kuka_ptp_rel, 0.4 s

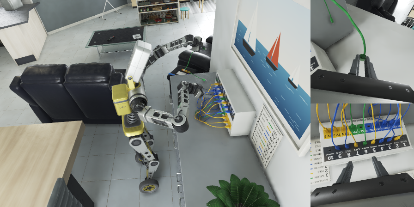R joints 101 48 -85 121 45 -80 75, 537 -161 1204, 87 0 -49, 0 100 0, 55. L joints 109 28 -77 63 51 -91 -17, 659 275 1315, 68 36 -64, 39 56 73, 15. Torso joints 472. Base. Camera 59 -1157 2114, 7 74 -67, 98 -19 -10

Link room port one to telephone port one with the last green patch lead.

R: PTP_REL {A1 -0.22, A2 -2.06, A3 0.75, A4 -1.52, A5 2.22, A6 -1.73, A7 2.01}
L: PTP_REL {A1 4.69, A2 -6.93, A3 -7.31, A4 -3.11, A5 -18.70, A6 0.59, A7 7.69}
L: GRIP(0.0)
